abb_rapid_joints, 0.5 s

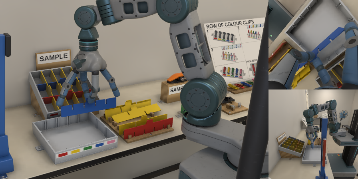R joints -26 -6 16 96 -16 72 47, 495 300 135, -11 3 -99, 99 0 -11, 0, tips 0 -7 157, 103 0 154, 0 9 157, -101 0 154. Torso joints 510. Camera -513 776 636, 78 -50 -39, -52 -85 5
MoveAbsJ [-25.8,-5.9,15.7,95.7,-16.1,72.4,47.1], vmax, fine, tool0;
g_MoveTo 0.0;
Set_thumb [0.0,-7.4,156.8];
Set_index [102.7,0.0,153.5];
Set_middle [0.0,9.0,157.0];
Set_ring [-100.7,0.0,154.4];
Set_torso [509.9];

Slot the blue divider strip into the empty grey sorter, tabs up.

MoveAbsJ [-30.0,-9.4,21.5,91.9,-5.6,64.8,44.4], vmax, fine, tool0;
Set_thumb [0.0,3.7,150.7];
Set_index [97.7,0.0,156.0];
Set_middle [0.0,-7.4,146.8];
Set_ring [-98.3,0.0,155.4];
